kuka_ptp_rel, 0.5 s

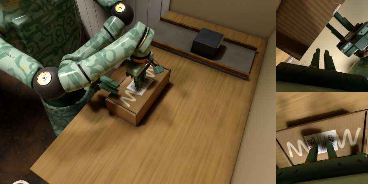R joints 88 5 -71 72 118 -129 -68, 552 -8 96, 1 0 -100, -7 -100 0, 26. L joints 90 -11 -115 100 56 -147 109, 498 -96 125, 100 -1 -3, 3 43 90, 14. Torso joints 268. Base. Camera 772 -421 669, -29 52 -81, 88 48 0

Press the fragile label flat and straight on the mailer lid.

R: PTP_REL {A1 -0.34, A2 3.04, A3 -0.06, A4 3.20, A5 0.88, A6 -0.28, A7 0.35}
R: GRIP(26.0)
L: PTP_REL {A1 -0.05, A2 0.06, A3 0.05, A4 0.10, A5 0.01, A6 -0.15, A7 0.05}
